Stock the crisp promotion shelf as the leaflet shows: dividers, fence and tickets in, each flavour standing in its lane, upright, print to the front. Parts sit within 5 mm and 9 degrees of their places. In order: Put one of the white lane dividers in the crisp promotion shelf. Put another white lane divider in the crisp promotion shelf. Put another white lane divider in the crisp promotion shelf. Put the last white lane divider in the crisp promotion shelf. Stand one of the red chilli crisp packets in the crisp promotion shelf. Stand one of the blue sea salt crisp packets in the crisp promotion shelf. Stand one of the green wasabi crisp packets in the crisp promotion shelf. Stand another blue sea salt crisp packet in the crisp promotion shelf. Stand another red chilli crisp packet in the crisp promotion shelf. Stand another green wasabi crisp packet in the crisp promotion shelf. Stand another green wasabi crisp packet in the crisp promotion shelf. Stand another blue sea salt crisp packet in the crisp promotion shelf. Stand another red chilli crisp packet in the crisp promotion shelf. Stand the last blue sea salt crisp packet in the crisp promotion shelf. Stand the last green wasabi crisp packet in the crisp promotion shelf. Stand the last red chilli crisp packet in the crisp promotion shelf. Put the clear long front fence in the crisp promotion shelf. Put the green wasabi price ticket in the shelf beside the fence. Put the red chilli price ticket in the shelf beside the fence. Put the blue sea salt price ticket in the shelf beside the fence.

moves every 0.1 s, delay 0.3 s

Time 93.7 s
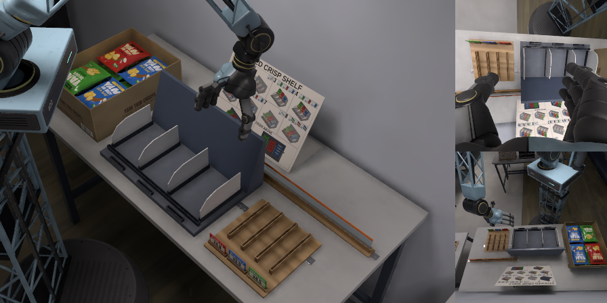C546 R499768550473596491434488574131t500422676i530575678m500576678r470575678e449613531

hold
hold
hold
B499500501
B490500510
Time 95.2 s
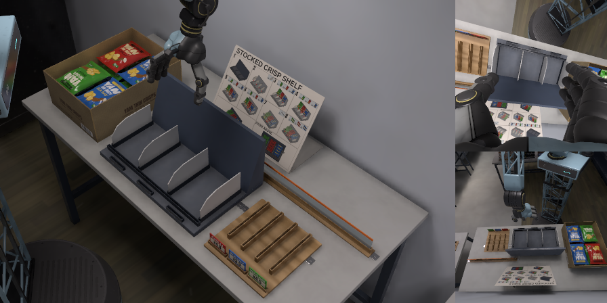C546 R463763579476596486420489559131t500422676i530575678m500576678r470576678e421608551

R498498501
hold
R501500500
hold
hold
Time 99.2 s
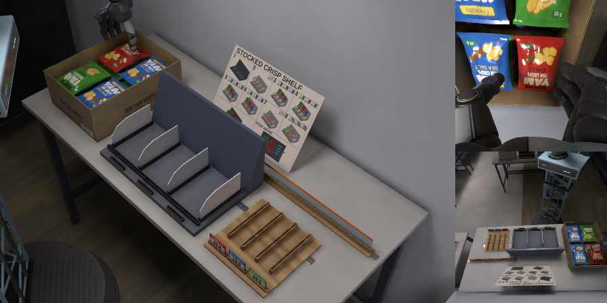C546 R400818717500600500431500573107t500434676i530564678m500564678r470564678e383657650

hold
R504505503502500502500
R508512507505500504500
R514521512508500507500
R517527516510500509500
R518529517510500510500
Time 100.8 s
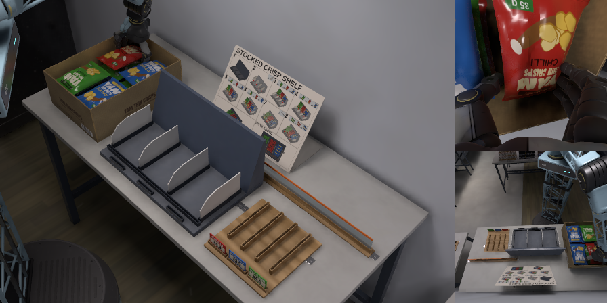C546 R408842729483597519433474570107t500434676i530564678m500564678r470564678e407688641

R509500491501500501500t500499500i500499500m500499500r500499500
R504500495501500501500t500503500i500497500m500497500r500497500
Rt500507500i500495500m500495500r500496500
R500498499502500502500t500506500m500496500
R500496500504500504500t500503500
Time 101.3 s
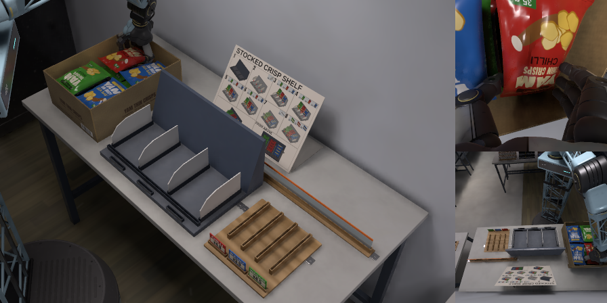C546 R412841725481596521433472569102t500437676i530563678m500562678r470560678e411687638

R500495499505500505500t500499500i500500501m500500501r500501500
R500496500505500505500t500497500i500501500m500501500r500502500
R499497502502500502500t500492500i500505500m500506500r500507500
R498499502499500499500t500496500i500501500m500502500r500503500
R497501502498500498500t500495500i500503500m500504500r500505500
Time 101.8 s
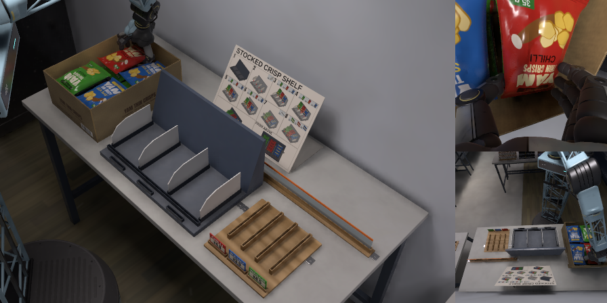C546 R411840725476593526435464567094t500441676i530560678m500559678r470557678e417689632

R497501502498500498500t500499500i500499500m500500499r500501500
R498500502498500497500t500496500i500503500m500503500r500504500
R498500502497500497500t500499500i500501500m500501500r500501500
R496501503497500498500t500496500i500504500m500504500r500503500
R498501502498500498500t500494500i500507500m500506500r500506500
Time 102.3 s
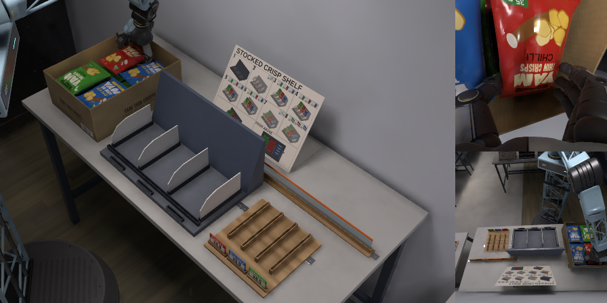C546 R410840726477594525435466568103t500436676i530562678m500562678r470563678e416689633

R499500501499500498500t500490500i500510500m500509500r500509500
Rm500508500r500508500
hold
hold
hold
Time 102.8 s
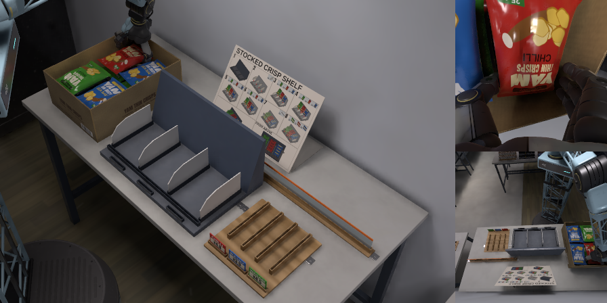C546 R409840727481596521433471569119t500428676i530571678m500571678r470571678e410687638

hold
hold
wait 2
Rt500499499
hold
Rt500498499
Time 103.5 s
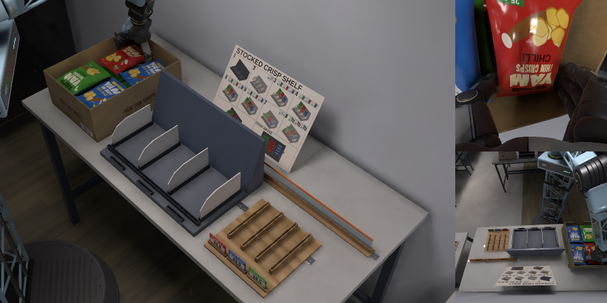C546 R409840727481596521433472569125t500425676i530573678m500574678r470573678e410687638

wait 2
Rt500499500
hold
R500501499499500499500t500500501m500499500r500499500
R499504500497500497500
R498506501494500495500t500501500
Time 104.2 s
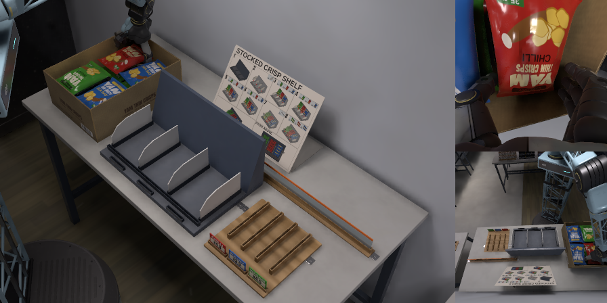C546 R409840727481596521433472569127t500424675i530573678m500574678r470573678e410687638

R498507501493500494500t500505500i500498500m500498500r500498500
R499506500494500494500t500502500
R500506500494500494500t500502500i500499500
R499505500494500494500t500498500
Rt500502500i500497500m500498500r500498500
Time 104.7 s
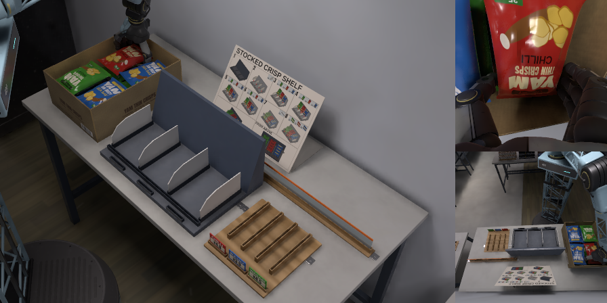C546 R409842727486598515432479570125t500424676i530573678m500573678r470573678e403688644

R499500501i500499500
R500499500t500500499m500499500r500499500
R499499501t500502500i500497500m500496500r500497500
R498500502t500504500i500495500m500494500r500495500
Rr500495500
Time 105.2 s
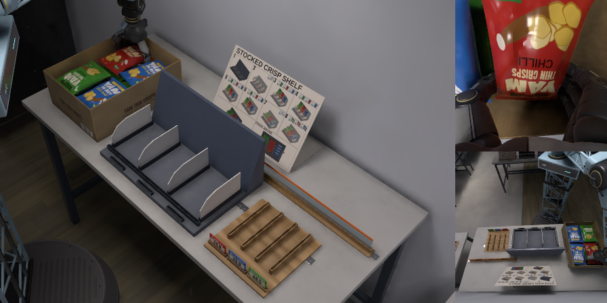C546 R409845728494600507431491572120t500427676i530571678m500570678r470570678e394689650

R499499500i500495500m500495500r500494500
R499498501t500505500i500495500m500494500r500494500
Rt500503500i500495500r500495500
R499499501t500505500i500495500m500495500r500494500
R499499501i500495500
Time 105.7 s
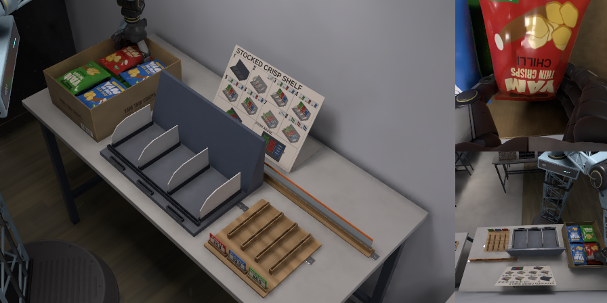C546 R408845728494600507431491572110t500431676i530566678m500564678r470565678e394689650

R499498501t500506500i500495500m500495500r500495500
R499498501t500504500i500495500
R499498501t500506500i500495500m500495500r500495500
R499498501i500495500
Rt500505500i500497500
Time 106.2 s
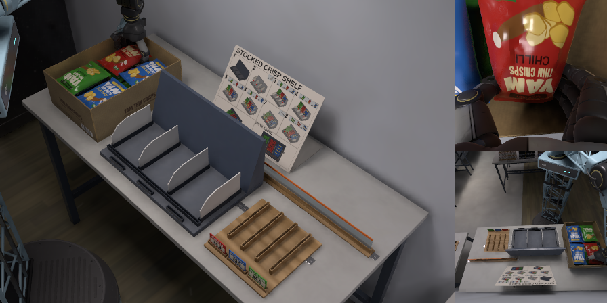C546 R408844729494600507431491572101t500435676i530559678m500559678r470558678e393689651

R499499500t500504500
Rt500504500
Rt500501500
Rt500503500i500497500m500497500r500497500
Rt500507500i500495500m500495500r500495500
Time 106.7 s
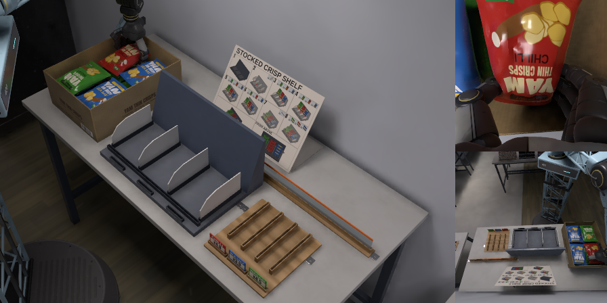C546 R407844729494600507431491572090t500441676i530554678m500554678r470554678e393688651

Rt500509500i500494500m500494500r500494500
Rm500495500
Ri500496500m500496500r500496500
Ri500496500m500496500r500497500
Rt500501500r500497500
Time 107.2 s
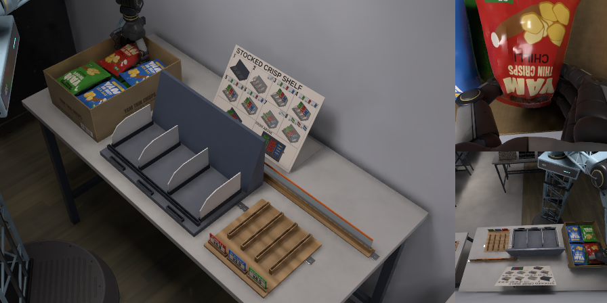C546 R407844729494600507431491572082t500446676i530551678m500551678r470550678e393688651

hold
hold
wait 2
R500499500
R500494500
R500488500
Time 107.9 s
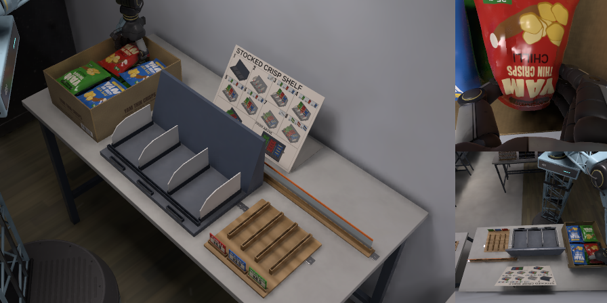C546 R407844729494600507431491572075t500449676i530547678m500547678r470546678e393688651

R500481499499500499500
R500475499498500499500t500500501
R500467501498500498500
R499464500497500497500
R499465500497500497500t500501500e486472503
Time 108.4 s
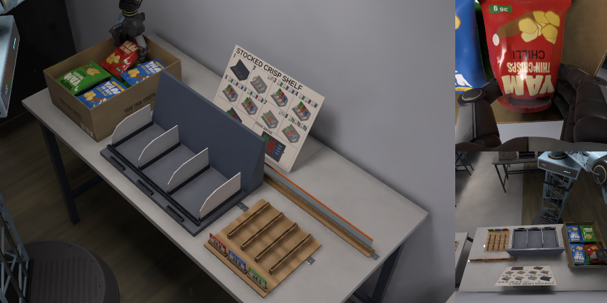C546 R407838729495600506431492572075t500449676i530547678m500547678r470546678e392684651

R499471500497500498500e486478503
R500479500497500499500e492485500
R500486500498500499500
R501493499
R500497500
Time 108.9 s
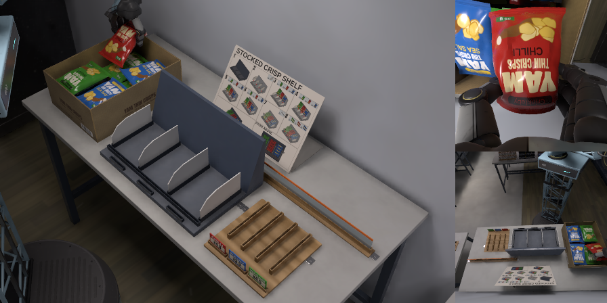C546 R407820730499600502431498572075t500448676i530547678m500546678r470546678e387669651

hold
hold
hold
hold
hold
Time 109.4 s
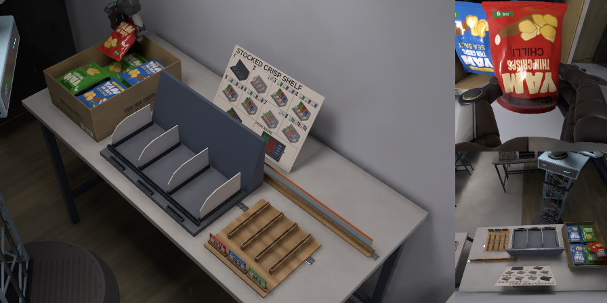C546 R407818730500600501431499572075t500448676i530547678m500546678r470546678e386666651

hold
hold
hold
hold
hold
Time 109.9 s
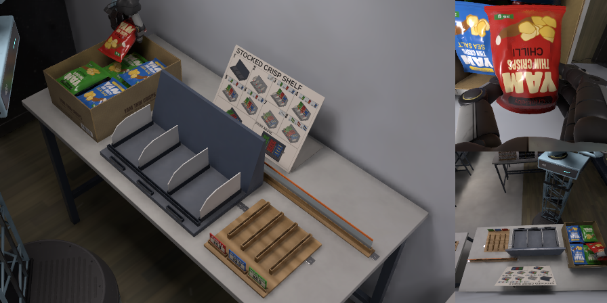C546 R407818730500600501431499572075t500448676i530547678m500546678r470546678e386666651

hold
hold
hold
hold
hold
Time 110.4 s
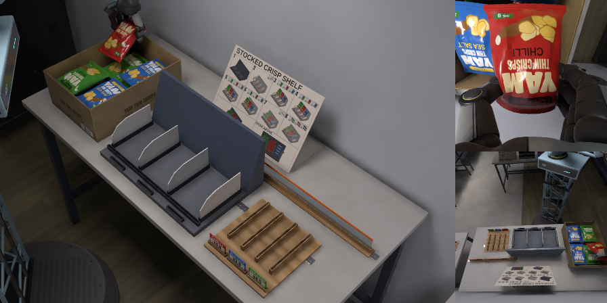C546 R407818730500600501431499572075t500448676i530547678m500546678r470546678e386666651

hold
hold
hold
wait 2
R503494496497500501500
R506488491494500503500
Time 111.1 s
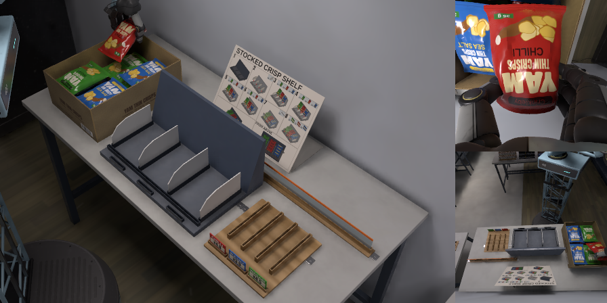C546 R407818730500600501431499572075t500448676i530547678m500546678r470546678e386666651

R512482482489500506500
R519478472484500508500
R524477462481498510500
R526478455481495512500
R527480450485490510500
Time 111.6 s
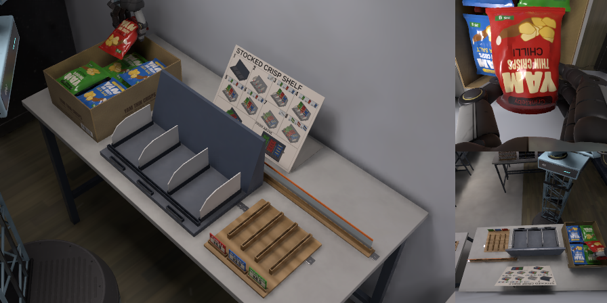C546 R411812724494599489431504572075t500448676i530547678m500546678r470546678e388666650

R526483448492485507500
R521485450500483503500
R519488453505483500500
R518489456509483497500
R517491458512483495500
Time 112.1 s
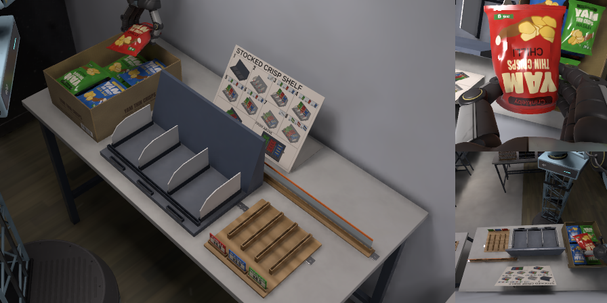C546 R424801698484592464418508557075t500448676i530547678m500546678r470545678e400666642

R515490459515484495500
R515490459516485494500
R516491459517486493500
R516493460518487493500
R515494461518489493500
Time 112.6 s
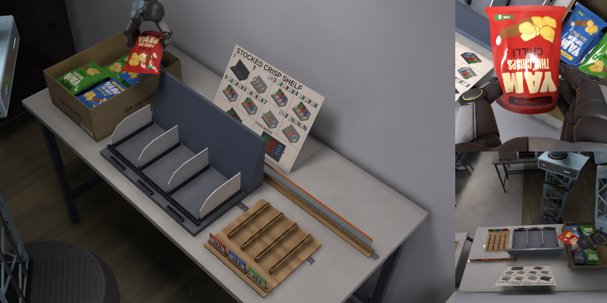C546 R434796675501599483405506530075t500448676i530547678m500546678r470545678e406639625

R515495462517492493500
R515495464517494494500
R515497464517496494500e500490488
R517499461517499494500e508497486
R519500460517502494500e519505480
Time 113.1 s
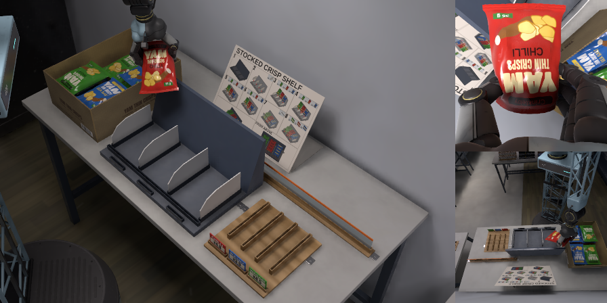C546 R442793654515597517402513512075t500448676i530547678m500546678r470545678e407620608

R521503458519506494500e530513475
R522507456520511495500e538523470
R524513455521516497500
R525520456522520499500
R526526458523523501500
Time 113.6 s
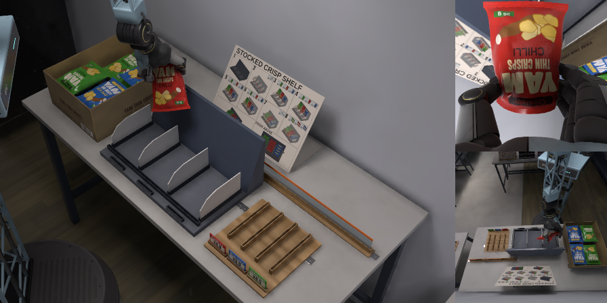C546 R452793632527584547404519521075t500448676i530547678m500546678r470545678e414620597

R525532463522524503500
R522536471519522504500
R518537481514517503500
R514538491510511502500e522552477
R511541500505506502500e515548489
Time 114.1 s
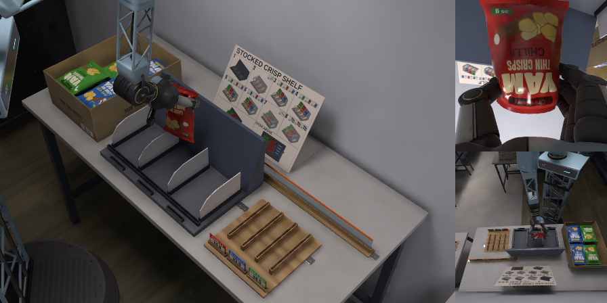C546 R466806610548563561421501561075t500448676i530547678m500546678r470545678e439644575

R509536504502503501500
R506526505
R503515504
R501508502
hold
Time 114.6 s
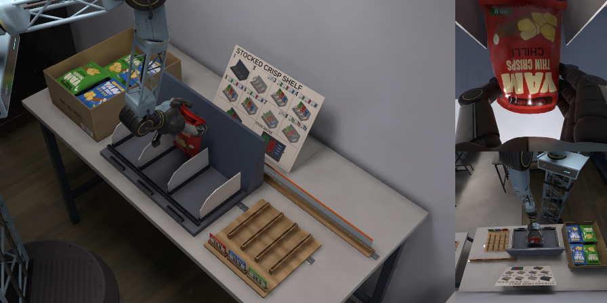C546 R473825607555557561431490572075t500448676i530547678m500546678r470545678e450671565

hold
hold
hold
hold
hold
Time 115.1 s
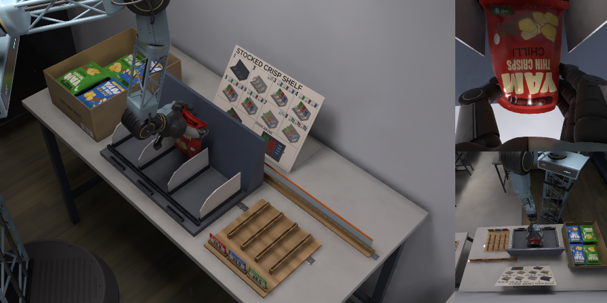C546 R473828608556557561431490572075t500448676i530547678m500546678r470545678e450675566

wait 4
R502506503500498501500
R505511505499497502500
R506514505499497502500
R503513504
R502508502500499500500
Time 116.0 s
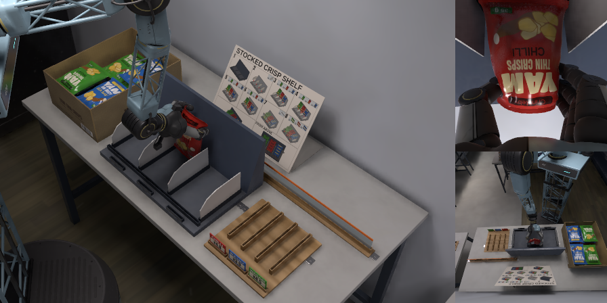C546 R474829609554557561430490571075t500448676i530547678m500546678r470545678e451676566

hold
Rt500498500i500502500m500503501r500504501
Rt500493500i500508500m500509501r500509501
Rt500491500i500512500m500512500r500513501
Rt500492499i500510499m500510499r500514500
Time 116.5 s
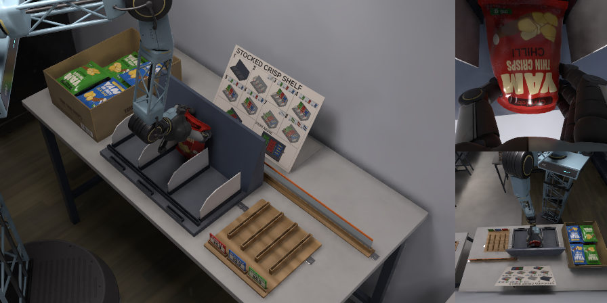C546 R475834611551558563428489569075t500448676i530547678m500546678r470545677e451680567

Rt500494499i500508499r500513499
Ri500503500r500510500
R500500501t500499500m500501500r500508500
hold
R500500500t500498500i500502500m500503500r500506499
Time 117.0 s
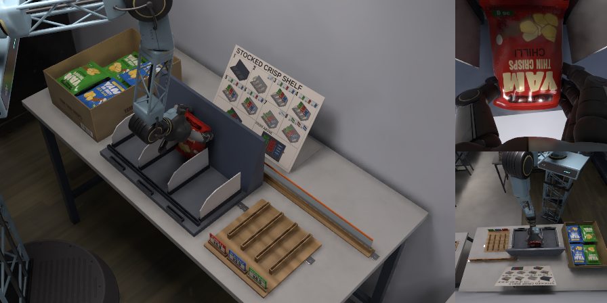C546 R475835610551559563428489569097t500439676i530559678m500559678r470558678e451680567

R500499500i500501500m500502500r500502500
R499498499t500495500i500504500m500505500r500501500
Rt500497500i500501500m500502500r500497500
R500498499t500495500i500504500m500504500r500500501
R500497499t500499500i500501500m500501500r500498500
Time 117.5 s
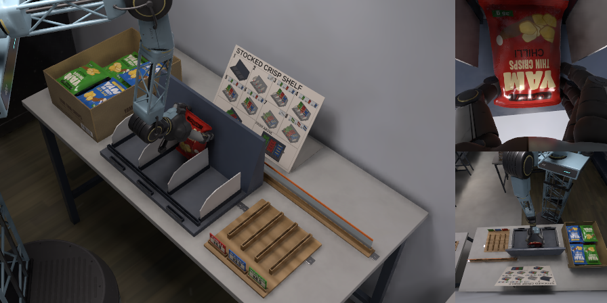C546 R475834611551559562428490569101t500437676i530562678m500561678r470567678e451680567

R499497499t500496500i500504500m500504500r500503500
R499498499t500499500i500501500m500501500r500500499
R499499499t500496500i500504500m500504500r500504500
Rt500493500i500507500m500507500r500506500
Rt500490500i500510500m500510500r500510500
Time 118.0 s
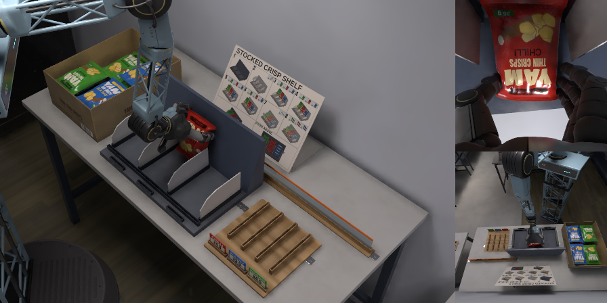C546 R475833610551559562428490569109t500433676i530565678m500565678r470565678e451678567

hold
hold
hold
hold
hold
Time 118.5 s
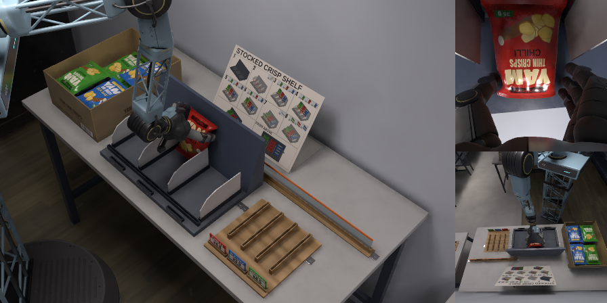C546 R475833610551559562428490569128t500424676i530575678m500575678r470575678e451678567

R496493495
R492486489
R487478484
R482475484499500501500e497475490
R480476492498500502500
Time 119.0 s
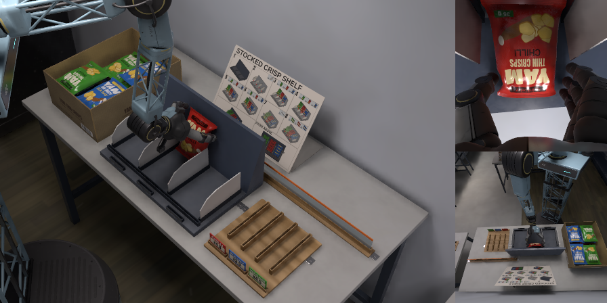C546 R474832609551559562428489569131t500421676i530576678m500576678r470576678e451677566

R477479503496500504500t500503500i500499500m500498500r500497500
R471479518493500506500t500507500i500495500m500495500r500494500
R465477530491500507500t500510500i500492500m500492500r500491500
R463478539489500509500t500510500i500490500m500490500r500494500
R465480545488500510500i500496500m500495500r500494500
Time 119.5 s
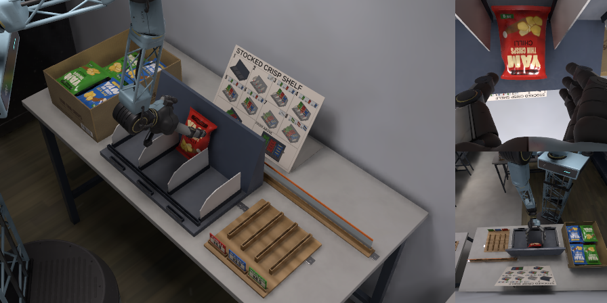C546 R464820604550563560429490570131t500422676i530576678m500576678r470576678e448663565

R468483551488500510500t500502500i500495500m500496500r500495500
R471487554488500510500t500499500i500497500
R474491553488500510500t500501500m500498500e457470544
R477493551488500509500t500499500i500499500e461478537
R480496549489500509500e461485539
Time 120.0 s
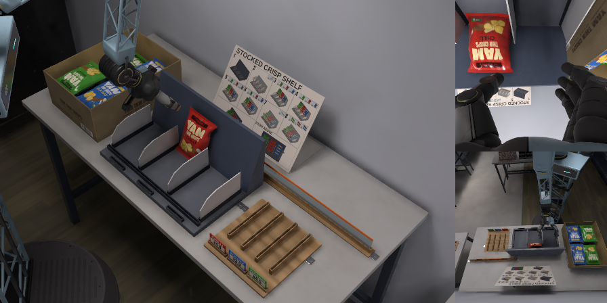C546 R446809625538580546430492571110t500432676i530566678m500566678r470566678e431640591

R480499549490500509500t500501500e459492543
R481502549490500508500t500502500e458498544
R483504548490500508500
R483506548490500508500t500502500
R483510551490500508500
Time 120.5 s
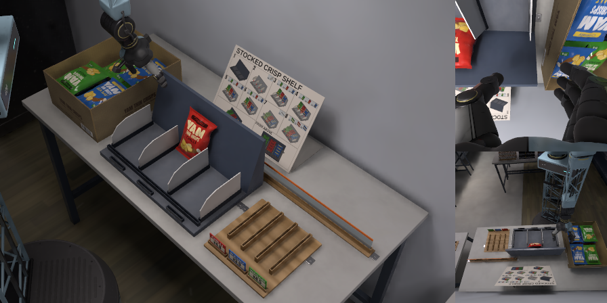C546 R433807653523593529432495573110t500431676i530564678m500564678r470564678e409629614

R482514555489500508500
R485516553490500507500
R488516546492500506500
R492512532495500505500e486528521
R495508520497500503500e491519513
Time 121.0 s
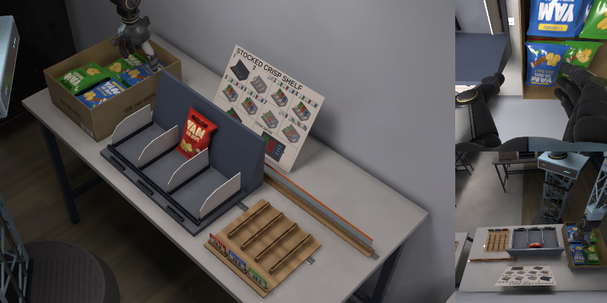C546 R423811681508599510432498574107t500434676i530564678m500564678r470564678e388638638

R498504510
R499502504500500500500
R500500501
hold
hold
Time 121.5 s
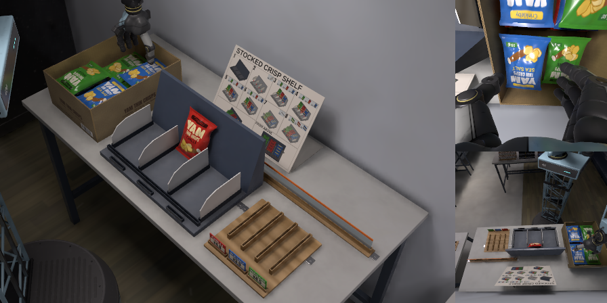C546 R419817697500600500432500574107t500434676i530564678m500564678r470564678e381651648

hold
hold
R504505503498500500500t500503500i500497500m500497500r500497500
R509512506497501499500i500499500m500498500
R515521511495501497500t500501500i500499500
R520527514493501495500m500499500
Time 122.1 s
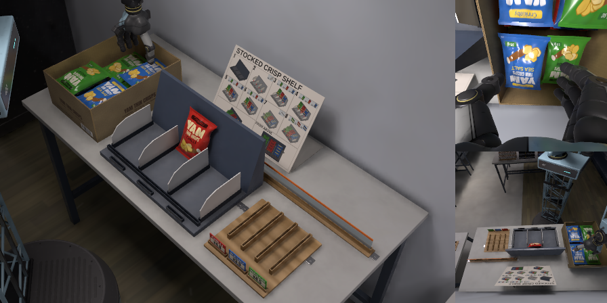C546 R419817697501600501432500574107t500434676i530564678m500564678r470564678e381651648

R519530514493501495500t500503500i500498500m500497500r500498500
R517529512494500496500t500499500i500499500m500499500r500500501
R512526506497500497500t500501500i500499500
R506522500r500501500
R502518497
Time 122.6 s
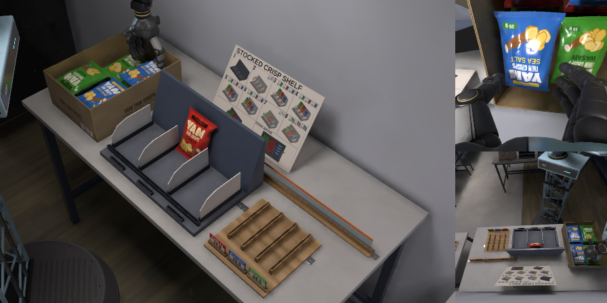C546 R428831704506599489434512574102t500436676i530562678m500561678r470561678e377670656

R501514497500500500500
R501508499
hold
R496500503
R493499507
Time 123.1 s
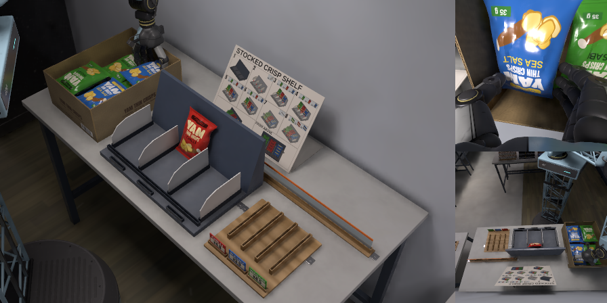C546 R431841704508599487435515574102t500436676i530562678m500561678r470561678e378683658

R492500509
R492500509
R492499508
R492499508e492504504
R492500509t500501500
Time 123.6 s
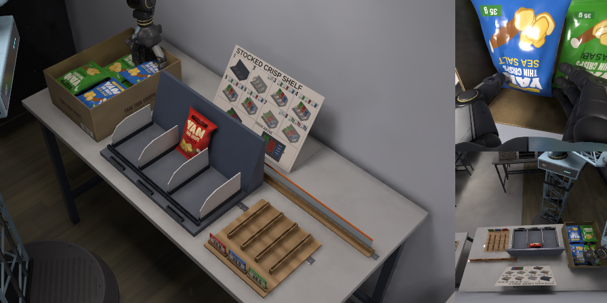C546 R428841707508599487435515574102t500436676i530562678m500561678r470561678e376685659

R492501509
R492500508
R493500507
R495500505
Rt500499500i500502500m500502500r500502500
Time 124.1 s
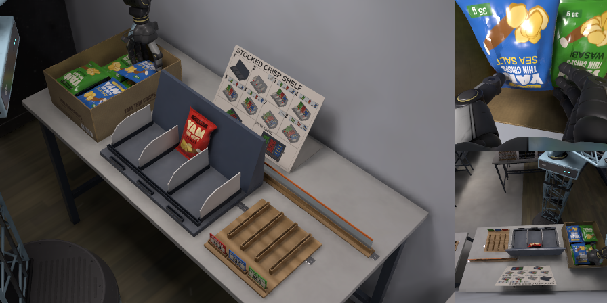C546 R424841712508599487435515574102t500436676i530561678m500561678r470561678e372687660

R500498500498500498500
R500496499496500496500
R500496500495500495500t500496500i500503500m500503500r500503500
R501496499495500495500t500498500i500501500m500501500r500501500
R503497497t500495500i500504500m500504500r500504500
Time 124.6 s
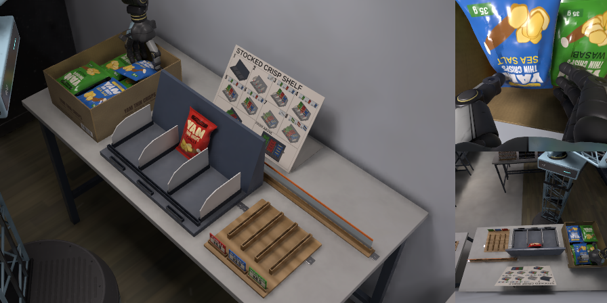C546 R422841714510598485435518574104t500435676i530562678m500562678r470563678e370688661

R504499496500500500500t500499500i500501500m500501500r500501500
R505501494501500501500t500497500i500504500m500504500r500504500
R505501494502499502500t500499500i500501500m500501500r500501500
R504500494502499502500t500496500i500504500m500504500r500504500
R505500494502500502500t500499500i500501500m500501500r500501500
